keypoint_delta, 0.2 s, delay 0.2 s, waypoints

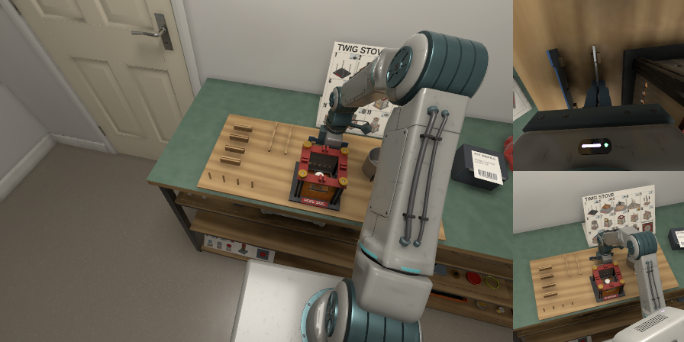R 244 679 556, -2 100 -7, -24 -7 -97, 3. Camera 709, 0 81 58, 100 0 0

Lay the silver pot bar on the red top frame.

R501496501500501504497500495
